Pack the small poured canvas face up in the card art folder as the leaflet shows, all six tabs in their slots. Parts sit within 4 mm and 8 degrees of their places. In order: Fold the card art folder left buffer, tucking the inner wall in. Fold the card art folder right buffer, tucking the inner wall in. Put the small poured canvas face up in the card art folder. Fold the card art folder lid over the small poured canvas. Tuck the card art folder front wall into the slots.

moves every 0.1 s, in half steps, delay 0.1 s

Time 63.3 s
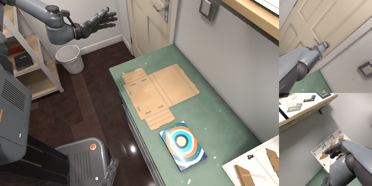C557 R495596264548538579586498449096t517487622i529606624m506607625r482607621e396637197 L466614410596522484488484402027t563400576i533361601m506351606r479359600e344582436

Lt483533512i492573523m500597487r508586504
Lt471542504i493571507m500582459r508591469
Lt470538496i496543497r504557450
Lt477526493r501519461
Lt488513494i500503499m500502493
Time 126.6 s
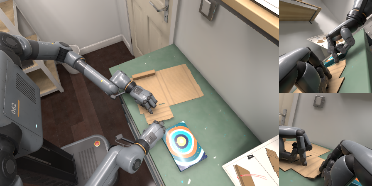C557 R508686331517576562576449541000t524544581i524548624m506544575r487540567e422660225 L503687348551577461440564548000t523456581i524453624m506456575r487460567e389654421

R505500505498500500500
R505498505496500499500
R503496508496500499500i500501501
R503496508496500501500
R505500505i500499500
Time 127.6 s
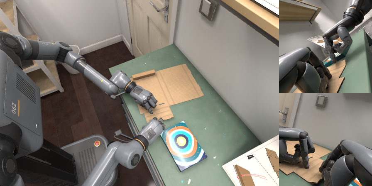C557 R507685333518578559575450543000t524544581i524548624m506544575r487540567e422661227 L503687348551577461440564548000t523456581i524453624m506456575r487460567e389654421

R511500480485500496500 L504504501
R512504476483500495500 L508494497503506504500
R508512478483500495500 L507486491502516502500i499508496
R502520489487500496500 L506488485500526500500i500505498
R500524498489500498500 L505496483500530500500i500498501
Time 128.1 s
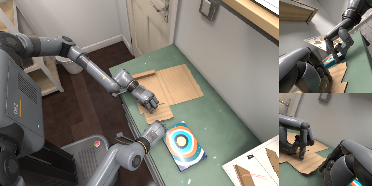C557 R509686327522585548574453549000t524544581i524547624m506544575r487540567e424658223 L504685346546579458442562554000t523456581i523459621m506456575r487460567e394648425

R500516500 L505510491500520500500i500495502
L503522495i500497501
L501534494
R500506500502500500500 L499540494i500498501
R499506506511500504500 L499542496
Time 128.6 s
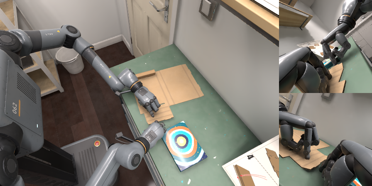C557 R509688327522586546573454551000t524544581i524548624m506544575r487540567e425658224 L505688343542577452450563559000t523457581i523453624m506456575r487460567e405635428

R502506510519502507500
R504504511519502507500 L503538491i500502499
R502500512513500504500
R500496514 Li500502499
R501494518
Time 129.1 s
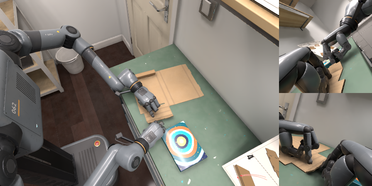C557 R508688330520581556575451544000t524544581i523547624m506544575r487540567e422660226 L504688344542577452450564559000t523456581i524453624m506456575r487460567e405636427

R499494520496500501500 L501540494i500501500
R499494518489500498500
R499492518483498495500 Li500499500
R499490520481498495500i500501500e528498507 L501540496i500501500
R499492520481500495500e526498508
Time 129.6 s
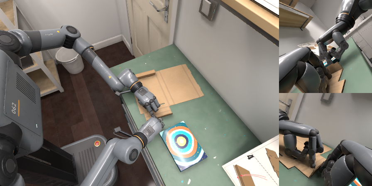C557 R507686333522585548574453549000t524544581i523546623m506544575r487540567e423662228 L504688343542577452451564559000t523456581i524453624m506456575r487460567e406636427

R497492521485498496500e522500510
R497492519487498498500e516502511
R499496516491498497500e512502508
Ri500503501 Li500502499
Li500503499
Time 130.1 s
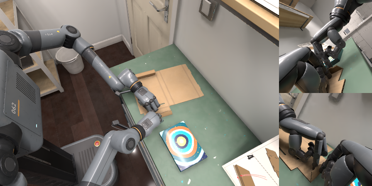C557 R506684336526590536572457555000t524543581i523545623m506544575r487540567e428661230 L504688344542577451451564559000t523456581i524451624m506456575r487460567e406635428

R506504497505500503500i500504501
R507506491509500503500
R510506486509500503500i500504501 Li500504498
R513506482511500504500i500505502 Li500505498
R515504471521500507500
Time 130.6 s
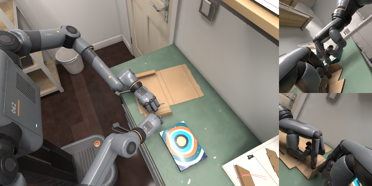C557 R507685333524588541572456553000t524543581i523546623m506544575r487540567e427661228 L504688344542577451451564559000t523456581i524451625m506456575r487460567e405636427

R518498462528500509500 L503540493
R513500471519500507500i500499500 Li499506498
Ri500498499 Li499507498
Ri500497499
hold
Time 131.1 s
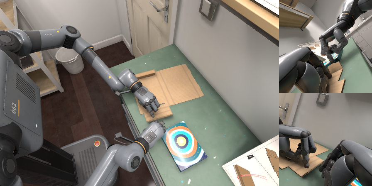C557 R508684328520582554575451546000t524544581i524548624m506544575r487540567e423658223 L504688344542577451451564559000t523456581i524452624m506456575r487460567e405636427

Li499507497
hold
R506502499
Li499508497
R506504501 Li499506498
L501540496i499508497
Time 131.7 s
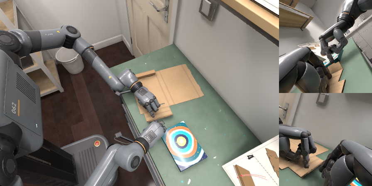C557 R508684328520582554575451546000t524544581i524548624m506544575r487540567e423658223 L505688343542577451451564559000t523456581i524452624m506456575r487460567e406636427

hold
hold
L502520500
L503502504
L499490518
R500500502 L492486534
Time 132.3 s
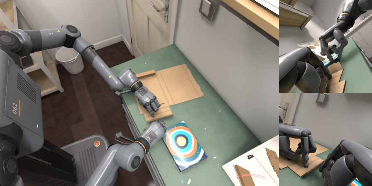C557 R509684328520582554575452546000t524544581i524548624m506544575r487540567e423658223 L505687343540578452449563559000t523456581i523453624m506456575r487460567e406635428

R495494507504500501500 L489498528
R493490509506500501500 L493518517i500499500
R499494504504500501500 L497534507i500498501
L502538498
R503508504 L501540496
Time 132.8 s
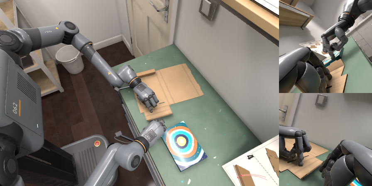C557 R508682329519580556575451544000t524544581i524548624m506544575r487540567e423658224 L503687349541578452450563559000t523456581i523454623m506456575r487460567e404632431

R503514508
R505516507
R503514506 L505538493
R501508508 Li500503499
R502504510 L505538493i500503499
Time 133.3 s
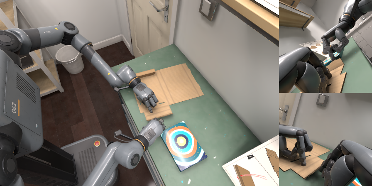C557 R507684331519580556575451544000t524544581i524548624m506544575r487540567e423660226 L503688350542577452450564559000t523456581i524451624m506456575r487460567e404632430

R504502511
R504504511 Li500503499
R502504512 L503538493i500503499
R502504514 Li500503499
R501506518498500500500
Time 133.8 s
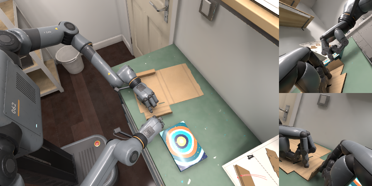C557 R506684334520580556575451544000t524544581i523547624m506544575r487540567e422662228 L503688349542577452450564559000t523456581i524452624m506456575r487460567e404632430

R501508518494500499500 L503538495i500503499
R501510518487500498500
R501512518483500497500
R501514516479500495500
R500516514477500494500 Li500504499
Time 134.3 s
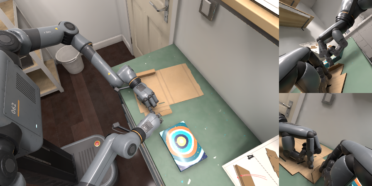C557 R505685338522584549574453548000t524544581i523546624m506544575r487540567e424664232 L503688349542577452450564559000t523456581i524453624m506456575r487460567e404632430

R502520512477500494500
R503520508481500497500
R505516503490500500500
hold
R507506495 Li500505498
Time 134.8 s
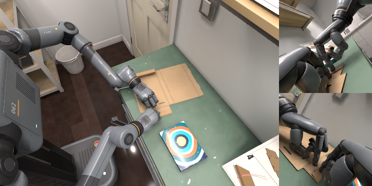C557 R505687340527590534571458556000t524544581i523547624m506544575r487540567e427665235 L503688349542577452451564559000t523456581i524452624m506456575r487460567e404632430

R510498486496498503500
R514496477494500499500 Li500506498
R515500471492500499500 L503538495
R513506469487500498500 L503538495
R514510473485500496500
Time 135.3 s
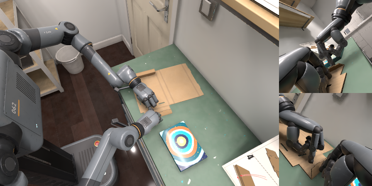C557 R506686335527591531571460558000t524544581i524548624m506544575r487540567e429662231 L503688349542577451450564559000t523456581i524452624m506456575r487460567e404632430

R509510484 L503538495i499506498
R507506495
Li499506497
hold
hold
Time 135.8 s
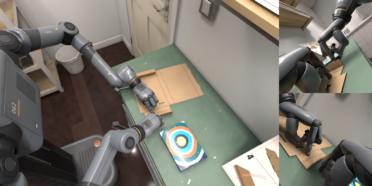C557 R507686332529593525570462560000t524544581i524548624m506544575r487540567e430660229 L503688349542577452450564559000t523456581i523453624m506456575r487460567e404632430

hold
R505512507 L502538498
R505520515e504506511
R503516520
R499512520498500500500
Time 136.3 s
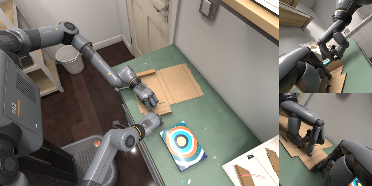C557 R507688334529592525570462560000t524544581i523547624m506544575r487540567e430661231 L503688349542577452450564559000t523457581i523453624m506456575r487460567e404632430

R499510518 L503538493
R500508514502500502500 L505538491
R500506512515498508500
R499504508528498511500 Li500504498
R499500506537498512500i500503501
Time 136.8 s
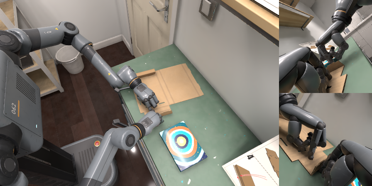C557 R507688335527591530571460557000t524544581i523545623m506544575r487540567e430662233 L503688349541577452450563559000t523458581i523455623m506456575r487460567e404632430

R497496507536498510500 L501540494
R497494509534498510500
R498494511530498509500i500502501
R498494513517500505500
R498494513507500503500i500503501
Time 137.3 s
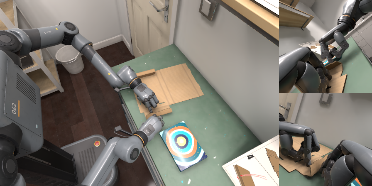C557 R507686336520581555575451545000t524544581i523544622m506544575r487540567e423663230 L503688349541577452450563559000t523458581i523456623m506456575r487460567e404632430

R498498513i500506502 Li500503498
R502502510500498500500i501506502
R504508501491500497500 Li500503499
R507510493483500497500i501506502
R510512488479500495500i501506502 L503540493i500502499
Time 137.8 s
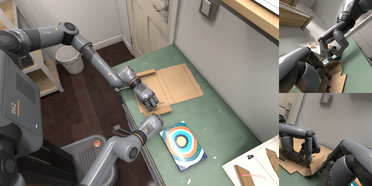C557 R506685336521583552574452547000t524543581i523546623m506544575r487540567e423663230 L503688349542577452450564559000t523457581i523455623m506456575r487460567e404633430

R512510486481500495500 L503536493i500501499
R510506488487500496500 L504522497i500501499
Ri500499500 L503504504i500500499
Ri500498499 L499494516505494505500
L495486531505486505500i500499500
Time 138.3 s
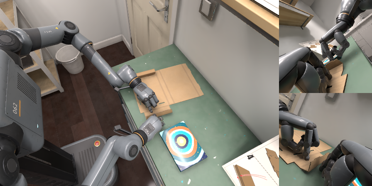C557 R508687333523587542573455552000t524544581i524549625m506544575r487540567e426661229 L503687350540579453449562560000t523457581i523454623m506456575r487460567e404632431

L486486547505478505500
R496500503i500498500 L478492559507472507500
Ri500498499 L476498563508470509500i500498501
L480500560508470509500
Ri500499500 L484510549507476507500i500499500
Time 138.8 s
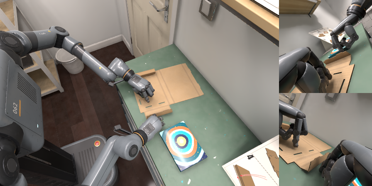C557 R508687333523588542573455552000t524544581i523546623m506544575r487540567e425661229 L499685364543584468432554549000t523457581i523453624m506456575r487460567e387640433

Ri500499500 L490522534505482505500i500501500
Ri500499500 L496534515502490502500
Ri500501500 L500542500
L500546500
hold
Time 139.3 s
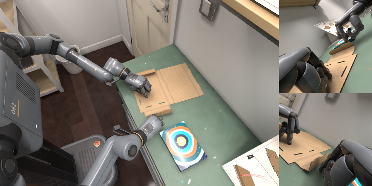C557 R507686333524587542572455552000t524544581i523547624m506544575r487540567e425661229 L497687370546585475426553542000t523456581i524450625m506456575r487460567e378648430

R508506501500500502500i500501500 L504544497
R508504499
L506544497i500505498
hold
L504544497i500505498
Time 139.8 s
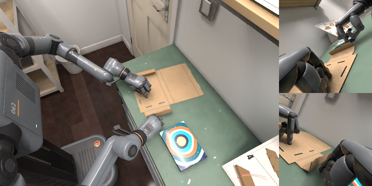C557 R507686333523587543573455552000t524543581i523547624m506544575r487540567e426661229 L497687370547584474427554542000t523456581i524450625m506456575r487460567e377648429

hold
R507506503 Li500505498
Li500506498
hold
Li499506498
Li499507497
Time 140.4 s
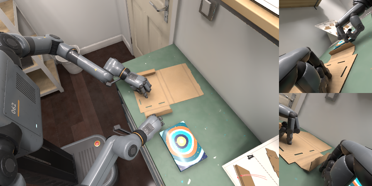C557 R507687333523587543573455552000t524543581i523547624m506544575r487540567e426661229 L497687370547584474427553542000t523456581i524451624m506456575r487460567e378648429

R505508507496500501500 L502544500
R505514515489500498500 Li499507497
R503514520485500496500 Li499508497
R501510520487500496500
R499506520485500496500
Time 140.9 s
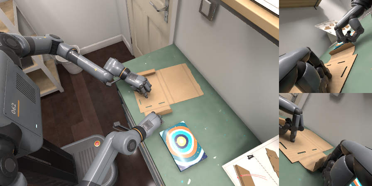C557 R507688336526590535572458555000t524543581i523546623m506544575r487540567e427663231 L497687370547585474427553542000t523456581i524451624m506456575r487460567e378648429

R496508527481498497500 Li499508497
R494508534483498497500
R491510540492498499500i500503501 L500546500
R487512545i500506502
R487512545t500502499 L501546494501498508500
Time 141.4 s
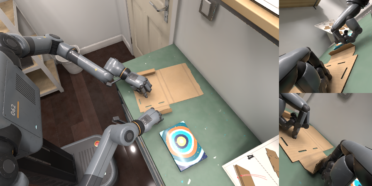C557 R507687338530592524570461560000t523542581i523542622m506544575r487540567e431664236 L497687370547585475427553542000t523457581i523455623m506456575r487460567e378648430

R490510538509498507500e500508512
R493510528524498510500i501509503
R495512521533496513500i501510503 L501548494
R502508512535498512500i501506502
R506506501535502512500i501507502 L503546495503502506500i500504498
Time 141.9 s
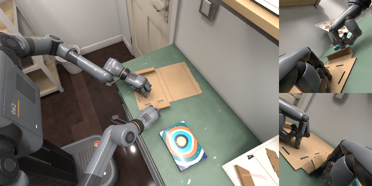C557 R504687343524588540571456554000t523542581i523545623m506544575r487540567e429665236 L497687370546585475426553541000t523457581i523454624m506456575r487460567e377649429

R506504499530502511500 L505546493
R505500503519500507500i501507502 L505546493i500503499
R504492510506500501500t500502499i501508502 Li500505498
R503486516493500497500 L503546493
R501486520487500496500i501508503 Li500503499
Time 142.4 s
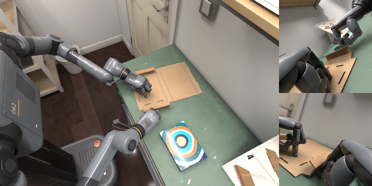C557 R504686344520582554574452546000t523543581i523546623m506544575r487540567e424666236 L497687370546585475426553542000t523457581i523455623m506456575r487460567e378648429

R500492524485500496500 Li500502499
R499496529483500497500 Li500501500
R497504529485500496500i501507502 L501548494
R499510529487498498500
R499512520i501506502 L501548496i500500499
